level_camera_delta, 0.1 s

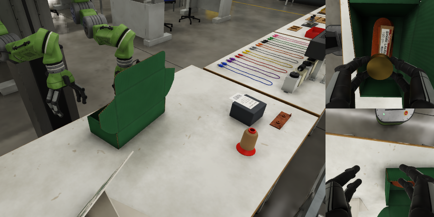R -353 536 724, 13 99 -10, 59 1 81, 90, tips 18 -53 147, 18 53 147, -18 53 147, -18 -54 147. L -134 534 795, 0 100 1, 80 0 -60, 43, tips 19 30 146, 18 -29 146, -18 -27 146, -18 28 146. Base. Camera 663, 2 60 80, 100 -3 0

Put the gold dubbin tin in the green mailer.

R500500500500500500501t500500500i500500500m500500500r500500500 L477508459499499500485t499480493i502530489m502527490r502473491 B500500500
